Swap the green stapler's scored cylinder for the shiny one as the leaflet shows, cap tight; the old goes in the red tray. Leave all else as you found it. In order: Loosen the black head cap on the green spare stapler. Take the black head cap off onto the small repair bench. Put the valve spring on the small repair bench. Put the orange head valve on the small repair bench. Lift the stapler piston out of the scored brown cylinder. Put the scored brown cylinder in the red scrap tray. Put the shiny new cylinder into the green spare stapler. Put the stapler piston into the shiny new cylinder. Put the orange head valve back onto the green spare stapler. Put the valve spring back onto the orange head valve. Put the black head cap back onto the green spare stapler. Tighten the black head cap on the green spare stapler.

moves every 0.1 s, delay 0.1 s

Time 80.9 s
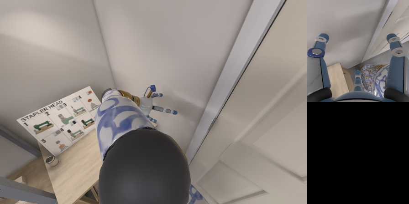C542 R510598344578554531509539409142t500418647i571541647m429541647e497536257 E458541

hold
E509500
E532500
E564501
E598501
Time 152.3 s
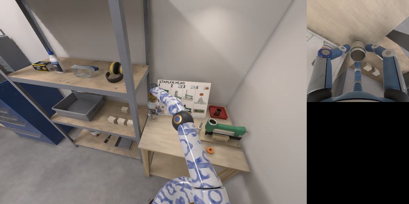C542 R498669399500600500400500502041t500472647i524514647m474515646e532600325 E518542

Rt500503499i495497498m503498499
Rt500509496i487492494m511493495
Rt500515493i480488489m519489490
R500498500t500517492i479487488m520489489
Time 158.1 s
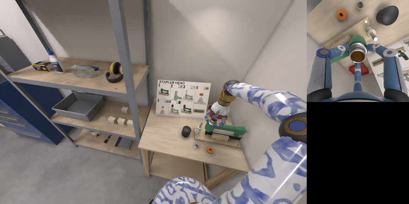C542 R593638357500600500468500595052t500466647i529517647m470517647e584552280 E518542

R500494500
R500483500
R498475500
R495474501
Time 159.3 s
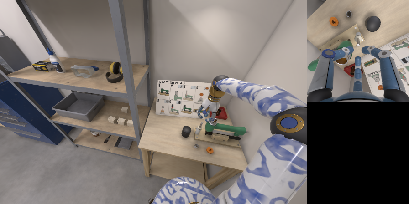C542 R579637360500600499468501595022t500480646i516509645m484509646e580551282 E518542

R500517499t500498501i501501501m499501501
Rt500502500i496498499m503498499
R500501500t500496503i507504504m493504504
R500500500
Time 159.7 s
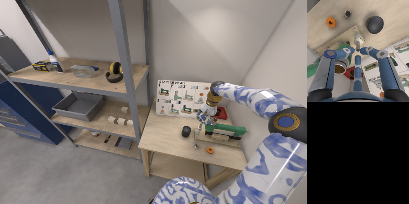C542 R579641360500600500468501595015t500482645i512507644m488507645e580552283 E518542

hold
R500503500
R500507500t500499500
R500511500
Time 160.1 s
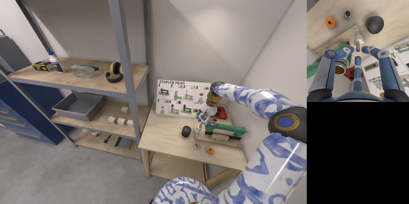C542 R579643360500600500468500595023t500480647i517510647m483510647e581553284 E518542

R501512500
R501509501
R500504501
hold
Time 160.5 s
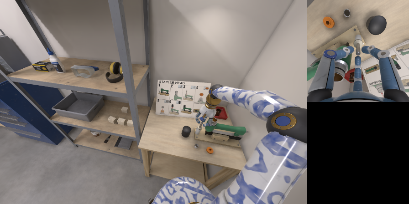C542 R580646360500600500468501595023t500480647i517510647m483510647e581554285 E518542

hold
Rt500505500i496498500m504497500
hold
Rt500505500i496498500m505497500
Rt500505500i495497500m505497500
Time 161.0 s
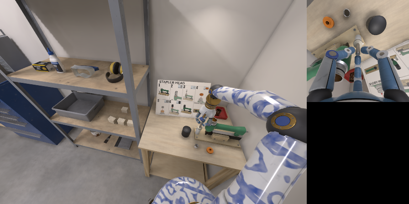C542 R580646360500600500468500595015t500484647i514508647m487507647e581554285 E518542

Rt500505500m505498500
Rt500505500i495497500m505497500
Rt500501499i498499499m502499499
Rt500507496i490494494m510494494
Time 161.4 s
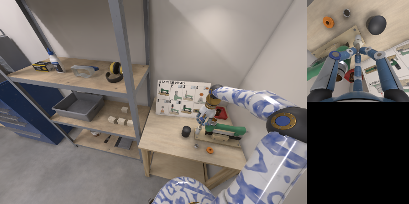C542 R580646360500600500468500595009t500488647i511507648m489506648e581554285 E518542

Rt500513492i483490488m518490487
Rt500517490i479488485m522488484
R500494500
R500485500
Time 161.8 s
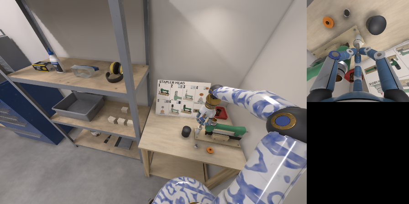C542 R580646360500600500468501595006t500489646i510506646m491505646e581553285 E518542

R500474500
R500465500m520488486
R500458500e495492490
R500452500
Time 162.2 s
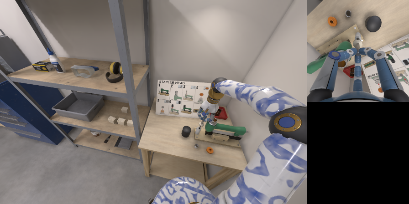C542 R580631360500600500468500595006t500489646i510506646m491505646e579550281 E518542

R501448500
R500446500
R502447499
R505451499
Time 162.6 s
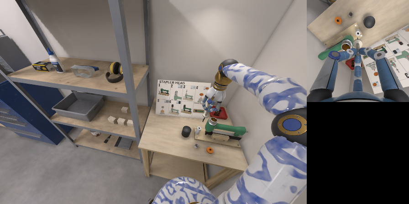C542 R580609360500600500468500595006t500489646i510506646m491505646e575547279 E518542

R513462497
R526477495
R532493493
R528507494
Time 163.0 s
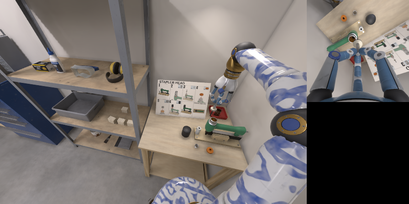C542 R589598358500600500468500595006t500489646i510506646m491505646e576548279 E518542

R517521496e511503495
R508533498
R502535499
R500530500
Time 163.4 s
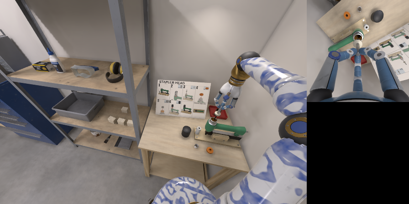C542 R593610357500600499468501595006t500489646i510506646m491505646e580549277 E518542

R500519500
R500508500
hold
hold
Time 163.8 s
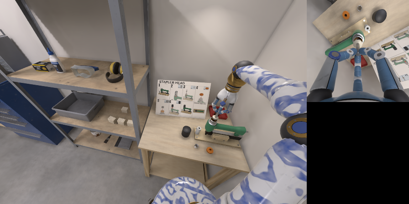C542 R594615357500600500468501595006t500489646i510506646m491505646e581549277 E518542

hold
R500505500
R499510501
R499512501
R500512500
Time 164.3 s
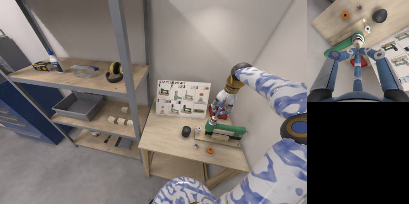C542 R593618357500600500468500595006t500489646i510506646m491505646e581549278 E518542

R500516500
R500520500
R500521500
R500519500
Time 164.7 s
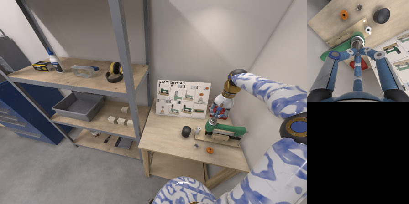C542 R593627357500600499468501595006t500489646i510506646m491505646e582550279 E518542

R500515500
R500510500
R500505500
hold
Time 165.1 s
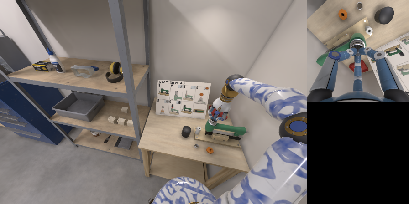C542 R593631358500600500468500595006t500489646i510506646m491505646e583551279 E518542

R500501500
hold
Rt500512494i485491490m516491490
Rt500504498i495497497m506497497
Rt500499500i501500500m499500500
Rt500499500i501501500m499501500
Rt500498500i501501500m498501500
Rt500498500i502501500m498501500
Rt500494500i505503500m494504500
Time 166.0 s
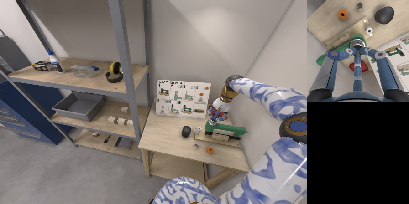C542 R593631358500600500468500595011t500486646i512507646m488506647e583551279 E518542

Rt500494500i505503500
Rt500496500
hold
R500498500
